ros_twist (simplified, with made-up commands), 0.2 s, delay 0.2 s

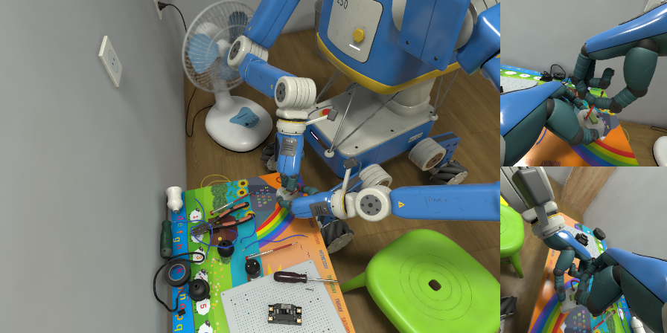R 378 168 306, -4 2 -100, 71 70 -1, 0, tips 18 40 107, 19 51 109, 6 45 63. L 387 166 263, 3 -82 -57, -100 -4 0, 26, tips 15 -18 124, 15 -73 125, 6 -45 63. Base. Camera 609 566 950, -20 -60 -77, -90 43 -11

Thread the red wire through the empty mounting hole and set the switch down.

right_twist: {linear: {x: 0.022, y: -0.007, z: 0.000}, angular: {x: 0.29, y: 0.20, z: 0.01}}
right_gripper: {position: 0.000}
right_thumb: {thumb_x: 0.000, thumb_y: 0.000, thumb_z: 0.000}
right_index: {index_x: 0.000, index_y: 0.000, index_z: 0.000}
right_middle: {middle_x: 0.000, middle_y: 0.000, middle_z: 0.000}
left_twist: {linear: {x: 0.000, y: 0.000, z: 0.000}, angular: {x: 0.00, y: 0.00, z: 0.00}}
left_gripper: {position: 0.011}
left_thumb: {thumb_x: 0.000, thumb_y: 0.000, thumb_z: 0.000}
left_index: {index_x: 0.000, index_y: 0.000, index_z: 0.000}
left_middle: {middle_x: 0.000, middle_y: 0.000, middle_z: 0.000}
cmd_vel: {linear: {x: 0.000, y: 0.000}, angular: {z: 0.00}}
